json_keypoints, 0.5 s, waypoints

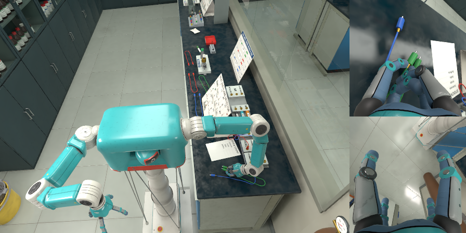R 401 -120 1290, 0 0 -100, 0 100 0, 126, tips 0 -73 123, 72 0 123, 0 72 123, -72 0 123. L 25 476 880, -36 -61 -70, -36 -60 71, 0, tips 0 -17 96, 7 0 123, 0 17 69, -9 0 123. Base. Camera 731 227 2226, -67 -5 -74, 3 100 -8
{"right": {"points": [401.0, -120.1, 1409.8, 400.8, -193.2, 1289.8, 400.8, -47.1, 1289.8], "thumb": [0.0, -72.6, 123.2], "index": [72.4, 0.0, 123.3], "middle": [0.0, 72.4, 123.3], "ring": [-72.4, 0.0, 123.3]}, "left": {"points": [68.7, 548.9, 964.7, 21.7, 469.6, 887.3, 28.9, 481.7, 873.1], "thumb": [0.0, -17.4, 96.3], "index": [7.4, 0.0, 122.8], "middle": [0.0, 16.5, 68.7], "ring": [-8.7, 0.0, 123.2]}, "base": [0.0, 0.0, 0.000]}

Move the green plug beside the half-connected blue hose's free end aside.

{"right": {"points": [401.3, -120.0, 1410.1, 401.2, -193.0, 1290.1, 401.1, -46.9, 1290.1], "thumb": [0.0, -72.5, 123.2]}, "left": {"points": [70.3, 549.5, 972.4, 22.8, 469.8, 895.7, 29.9, 481.8, 881.4], "thumb": [0.0, -23.3, 85.2], "index": [-1.1, 0.0, 117.9], "middle": [0.0, 17.5, 78.8], "ring": [-0.5, 0.0, 118.7]}, "base": [-0.1, 0.0, 0.000]}
